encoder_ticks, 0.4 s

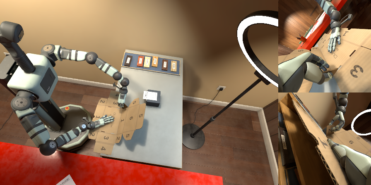R joints 68 46 57 103 -28 27 -106, 508 -106 814, 39 24 -89, 76 47 46, 25, tips 46 87 62, 22 121 81, 4 129 86, -15 121 82. L joints 94 7 47 42 11 -56 -101, 611 30 921, 0 -7 -100, 2 100 -7, 14, tips 13 -25 104, 17 -52 105, 3 -51 105, -10 -48 102. Torso joints 770. Base. Camera 755 -569 2179, -1 50 -86, 99 14 7
2821,2570,2697,3216,1727,2353,846,25,46,87,62,22,121,81,4,129,86,-15,121,82,3115,2126,2579,2524,2170,1415,893,14,13,-25,104,17,-52,105,3,-51,105,-10,-48,102,770,0,0,2048

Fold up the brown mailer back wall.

2827,2565,2697,3208,1766,2359,871,21,46,87,64,22,118,81,3,125,90,-15,118,85,3125,2108,2566,2529,2186,1429,906,5,13,-25,104,17,-44,105,3,-43,105,-10,-43,102,770,0,0,2048
